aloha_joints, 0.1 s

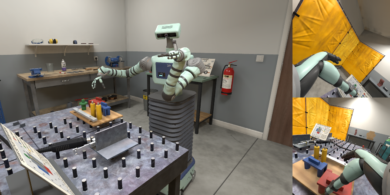R joints -17 62 34 105 122 -67 17, 392 -474 980, 19 55 -81, 98 -6 18, 81, tips 13 -10 103, 18 89 104, 3 90 105. L joints 61 -10 30 134 21 -107 97, 532 257 1266, 88 -46 -8, -47 -88 -5, 81, tips 13 10 103, 18 -89 104, 3 -89 105. Torso joints 249. Base. Camera 1293 747 1313, -75 -60 -28, -62 78 -1
[1.066, -0.176, 0.523, 2.346, 0.366, -1.860, 1.690, 1.00, 0.013, 0.010, 0.103, 0.018, -0.089, 0.104, 0.003, -0.089, 0.105, -0.305, 1.080, 0.597, 1.825, 2.126, -1.166, 0.297, 1.00, 0.013, -0.010, 0.103, 0.018, 0.089, 0.104, 0.003, 0.090, 0.105, 0.249, 0.000, 0.000, 0.000]

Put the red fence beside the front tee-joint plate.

[1.067, -0.175, 0.526, 2.346, 0.369, -1.861, 1.689, 1.00, 0.013, 0.010, 0.103, 0.018, -0.089, 0.104, 0.003, -0.089, 0.105, -0.307, 1.080, 0.598, 1.830, 2.123, -1.164, 0.300, 1.00, 0.013, -0.010, 0.103, 0.018, 0.089, 0.104, 0.003, 0.090, 0.105, 0.249, 0.003, -0.013, 0.018]
